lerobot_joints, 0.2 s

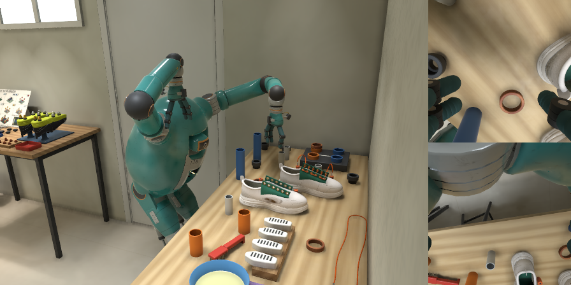R joints 140 85 -41 137 157 -106 12, 181 -200 344, 0 0 -100, 0 100 0, 126, tips 0 -75 146, 12 74 147, -12 74 147. L joints 122 67 -80 107 -72 90 29, 473 152 179, -1 0 -100, 79 -61 -1, 72, tips 0 45 146, 12 -44 147, -12 -44 147. Torso joints 403. Base. Camera 983 -1306 710, -47 82 -32, 87 49 -3
{"right_j1.pos": 139.7, "right_j2.pos": 85.0, "right_j3.pos": -41.2, "right_j4.pos": 137.1, "right_j5.pos": 156.9, "right_j6.pos": -106.1, "right_j7.pos": 12.5, "right_grip.pos": 100, "right_thumb_x.pos": 0.0, "right_thumb_y.pos": -74.9, "right_thumb_z.pos": 145.6, "right_index_x.pos": 11.5, "right_index_y.pos": 73.6, "right_index_z.pos": 146.7, "right_middle_x.pos": -11.5, "right_middle_y.pos": 73.6, "right_middle_z.pos": 146.7, "left_j1.pos": 122.1, "left_j2.pos": 67.3, "left_j3.pos": -79.8, "left_j4.pos": 107.0, "left_j5.pos": -72.1, "left_j6.pos": 90.2, "left_j7.pos": 29.2, "left_grip.pos": 57, "left_thumb_x.pos": 0.0, "left_thumb_y.pos": 45.3, "left_thumb_z.pos": 145.5, "left_index_x.pos": 11.5, "left_index_y.pos": -44.3, "left_index_z.pos": 146.8, "left_middle_x.pos": -11.5, "left_middle_y.pos": -44.0, "left_middle_z.pos": 146.6, "t1.pos": 402.7, "forward.pos": 0.0, "left.pos": 0.0, "turn_left.pos": 0.0}

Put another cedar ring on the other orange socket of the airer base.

{"right_j1.pos": 140.0, "right_j2.pos": 84.9, "right_j3.pos": -41.1, "right_j4.pos": 136.9, "right_j5.pos": 157.1, "right_j6.pos": -106.3, "right_j7.pos": 12.6, "right_grip.pos": 100, "right_thumb_x.pos": 0.0, "right_thumb_y.pos": -74.9, "right_thumb_z.pos": 145.6, "right_index_x.pos": 11.5, "right_index_y.pos": 73.6, "right_index_z.pos": 146.8, "right_middle_x.pos": -11.5, "right_middle_y.pos": 73.6, "right_middle_z.pos": 146.8, "left_j1.pos": 124.9, "left_j2.pos": 60.9, "left_j3.pos": -80.4, "left_j4.pos": 107.9, "left_j5.pos": -70.9, "left_j6.pos": 88.7, "left_j7.pos": 36.6, "left_grip.pos": 58, "left_thumb_x.pos": 0.0, "left_thumb_y.pos": 46.0, "left_thumb_z.pos": 145.5, "left_index_x.pos": 11.5, "left_index_y.pos": -45.0, "left_index_z.pos": 146.7, "left_middle_x.pos": -11.5, "left_middle_y.pos": -44.3, "left_middle_z.pos": 146.6, "t1.pos": 401.3, "forward.pos": -0.1, "left.pos": 0.1, "turn_left.pos": 0.0}
